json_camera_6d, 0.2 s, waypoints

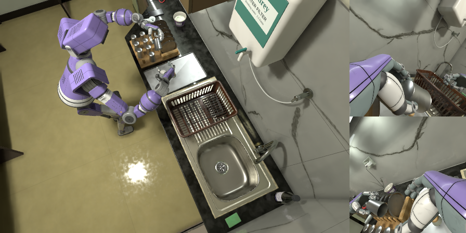R -74 -337 1404, -44 -63 63, 89 -41 21, 68, tips 15 5 125, 24 88 126, 6 88 125, -10 40 66. L -127 -541 1505, 22 97 6, -97 21 14, 40, tips 14 -17 124, 24 -72 125, 6 -72 125, -10 -43 56. Base. Camera 2293, -2 -35 -94
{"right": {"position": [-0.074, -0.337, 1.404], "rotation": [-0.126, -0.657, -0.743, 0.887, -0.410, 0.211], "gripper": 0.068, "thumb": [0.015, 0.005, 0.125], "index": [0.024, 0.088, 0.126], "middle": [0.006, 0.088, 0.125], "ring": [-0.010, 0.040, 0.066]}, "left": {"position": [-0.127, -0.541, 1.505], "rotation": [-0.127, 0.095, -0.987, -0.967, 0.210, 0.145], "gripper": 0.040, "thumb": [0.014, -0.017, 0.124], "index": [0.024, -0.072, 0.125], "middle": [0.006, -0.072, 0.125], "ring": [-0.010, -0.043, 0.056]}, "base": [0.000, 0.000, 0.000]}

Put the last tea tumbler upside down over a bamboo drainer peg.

{"right": {"position": [-0.075, -0.332, 1.403], "rotation": [-0.128, -0.663, -0.738, 0.885, -0.413, 0.217], "gripper": 0.068, "thumb": [0.015, 0.004, 0.125], "index": [0.024, 0.088, 0.126], "middle": [0.006, 0.088, 0.125], "ring": [-0.010, 0.040, 0.065]}, "left": {"position": [-0.152, -0.530, 1.519], "rotation": [-0.232, 0.342, -0.911, -0.966, 0.029, 0.257], "gripper": 0.026, "thumb": [0.015, -0.032, 0.121], "index": [0.023, -0.065, 0.124], "middle": [0.006, -0.065, 0.123], "ring": [-0.010, -0.042, 0.056]}, "base": [0.001, 0.000, 0.000]}
